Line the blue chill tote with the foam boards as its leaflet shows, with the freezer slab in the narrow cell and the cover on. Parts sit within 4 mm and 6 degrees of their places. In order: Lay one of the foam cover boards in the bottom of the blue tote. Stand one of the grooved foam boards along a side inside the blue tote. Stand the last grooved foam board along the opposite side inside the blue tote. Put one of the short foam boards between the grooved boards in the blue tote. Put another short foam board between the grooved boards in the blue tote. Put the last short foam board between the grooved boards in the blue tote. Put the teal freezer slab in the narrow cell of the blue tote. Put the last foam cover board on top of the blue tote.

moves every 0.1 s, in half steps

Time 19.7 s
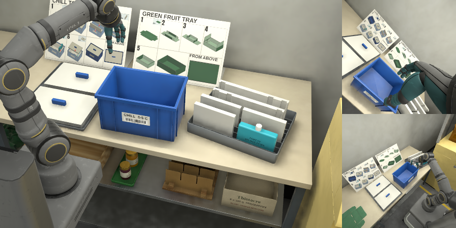C540 R457660520499600497524503597061t513503605i518576605m503576605e407634438

R384580575492500502500t500511500i500489500m500488500
R382582575492500502500t500513500i500489500m500488500
R382582575493500503500t500502500i500499500m500499500
R382582575493500503500t501511498i500494499m500497499
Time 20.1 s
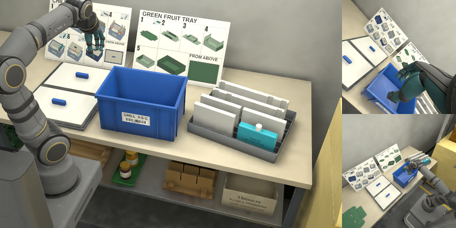C540 R437673532498600492524508597041t513513605i518567606m503566605e405634438

R382582575493500503500t500501500i500497500m500497500
R383582577493500503500t500504500i500495500m500495500
R383582577493500503500t500502500m500499500
R383582577492498502500t501518496i500488498m500495499
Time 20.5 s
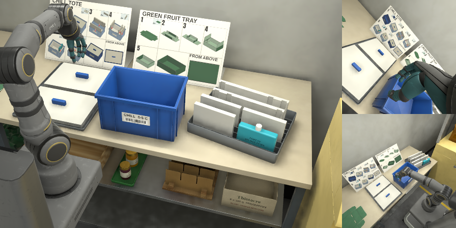C540 R418687544497599487524513596032t513518604i518562605m503563605e409633445

R383580577493498503500t500501500i500499500m500499500
R382578578495498504500
R383580577495500504500
R393588573
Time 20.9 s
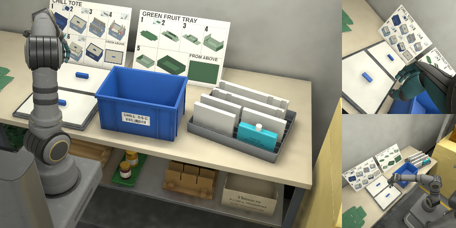C540 R398700556496598483523518596029t513519604i518561605m503561605e423635463

R408598563496500502500
R435610545497500501500e507550600
R463616527e501544575
R486618512e500536554
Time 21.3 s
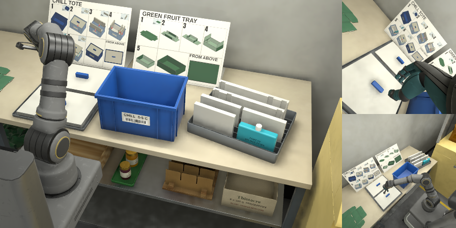C540 R387718563496598481523520595030t513518604i518561605m503561605e426643481

R497618505e499532544
R501616503
R502614501
R503598499
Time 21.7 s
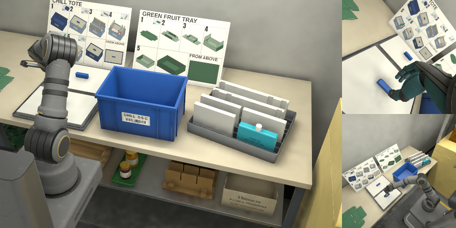C540 R387737564496598481523519595030t513518604i518561605m503561605e425648488

R501576498
R501546498
R503522499
hold
